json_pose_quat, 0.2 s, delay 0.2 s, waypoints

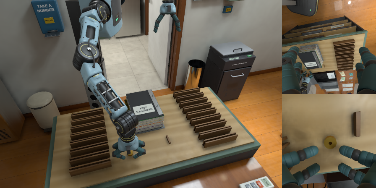R 314 -679 36, 0 0 -100, 97 25 -1, 33, tips 19 -25 109, 19 24 109, -19 24 109, -19 -24 109. L 419 -71 372, 5 -22 -97, 97 23 0, 112, tips 19 66 131, 19 -66 131, -19 -66 131, -19 66 131. Base. Camera 449 -1105 768, -14 75 -65, 99 16 -2
{"right": {"position": [0.314, -0.679, 0.036], "rotation": [0.001, -0.612, -0.791, 0.002], "gripper": 0.033, "thumb": [0.019, -0.025, 0.109], "index": [0.019, 0.024, 0.109], "middle": [-0.019, 0.024, 0.109], "ring": [-0.019, -0.024, 0.109]}, "left": {"position": [0.419, -0.071, 0.372], "rotation": [0.091, 0.617, 0.778, -0.073], "gripper": 0.112, "thumb": [0.019, 0.066, 0.131], "index": [0.019, -0.066, 0.131], "middle": [-0.019, -0.066, 0.131], "ring": [-0.019, 0.066, 0.131]}, "base": [0.000, 0.000, 0.000]}

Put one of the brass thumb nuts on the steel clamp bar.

{"right": {"position": [0.317, -0.677, 0.008], "rotation": [0.000, -0.614, -0.790, 0.000], "middle": [-0.019, 0.025, 0.110], "ring": [-0.019, -0.025, 0.109]}, "left": {"rotation": [0.091, 0.619, 0.777, -0.071]}}
